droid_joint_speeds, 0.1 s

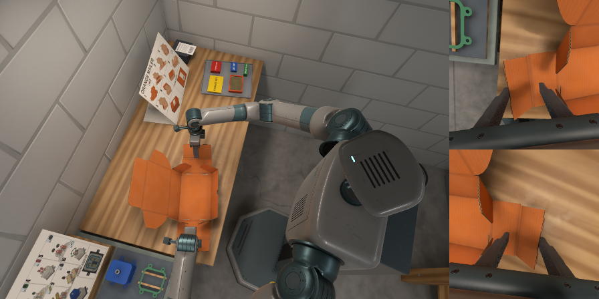R joints 39 26 -48 79 52 -91 12, 617 -199 63, -5 12 -99, 40 -91 -13, 71. L joints 43 51 -83 119 49 -72 96, 426 222 62, 5 -11 -99, 42 -90 12, 71. Torso joints 926. Base. Camera 287 305 1329, 14 -40 -90, -91 -41 4

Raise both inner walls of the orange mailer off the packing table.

[0.00, 0.00, 0.00, 0.00, 0.00, 0.00, 0.00, 0.45, 0.00, 0.00, 0.00, 0.00, 0.00, 0.00, 0.00, 0.45, 0.000, 0.000, 0.000, 0.00]
